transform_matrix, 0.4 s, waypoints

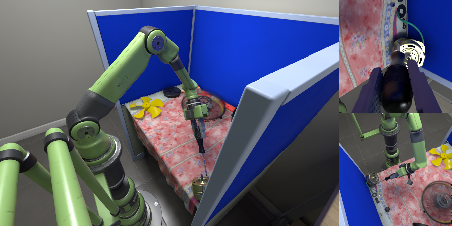R 387 -148 154, -20 -67 -71, 17 -74 65, 31. Camera 47 -410 646, 42 63 -65, 83 -56 0
matrix: 0.965 0.166 -0.204 0.387 -0.014 -0.742 -0.670 -0.148 -0.262 0.649 -0.714 0.154; gripper: 0.031

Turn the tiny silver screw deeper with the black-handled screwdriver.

matrix: 0.965 0.159 -0.209 0.386 -0.022 -0.744 -0.668 -0.156 -0.262 0.649 -0.714 0.146; gripper: 0.000
